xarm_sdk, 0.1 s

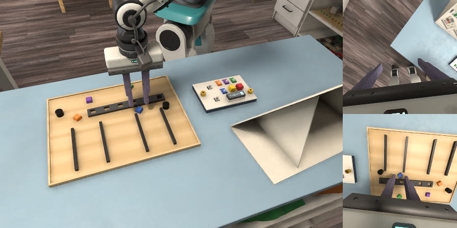R 74 -635 56, -1 0 -100, -77 -63 0, 31. L 441 0 234, 0 0 -100, 0 -100 0, 128. Base. Camera 342 -1037 552, -25 60 -76, 91 41 3
right.set_servo_cartesian([73.7, -635.4, 56.3, 179.9, 0.4, -50.7])
right.set_gripper_position(207)
left.set_servo_cartesian([440.8, -0.2, 233.9, 180.0, 0.0, 0.1])
left.set_gripper_position(850)
base.move(0.0, 0.0, 0.0)

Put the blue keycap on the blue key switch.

right.set_servo_cartesian([73.7, -635.4, 51.8, 180.0, 0.0, -50.8])
left.set_servo_cartesian([440.8, -0.3, 233.8, 180.0, 0.0, 0.1])
base.move(0.1, -0.1, 0.0)
